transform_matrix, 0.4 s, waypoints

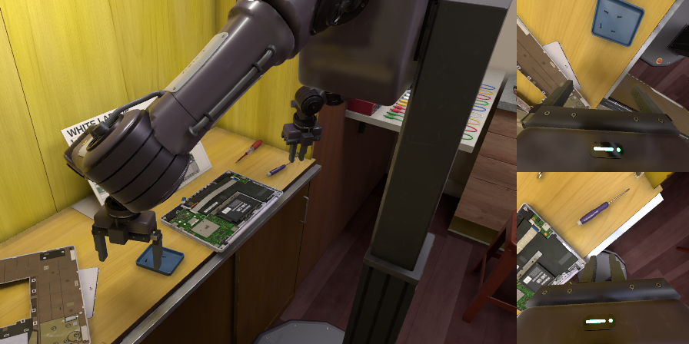R 279 -282 872, 13 -10 -99, -61 -79 0, 23. L 371 324 875, 0 4 -100, -92 -40 -2, 110. Base. Camera -160 725 1501, 42 -73 -54, -85 -52 5
right matrix: 0.782 -0.611 0.127 0.279 -0.603 -0.792 -0.098 -0.282 0.161 0.000 -0.987 0.872; gripper: 0.023
left matrix: 0.396 -0.918 0.001 0.371 -0.917 -0.395 0.045 0.324 -0.040 -0.019 -0.999 0.875; gripper: 0.110
base: 0.000 0.000 0.000

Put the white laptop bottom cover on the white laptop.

right matrix: 0.782 -0.611 0.126 0.279 -0.603 -0.792 -0.098 -0.282 0.160 0.000 -0.987 0.872
left matrix: 0.766 -0.642 0.015 0.459 -0.640 -0.762 0.100 0.395 -0.052 -0.086 -0.995 0.851
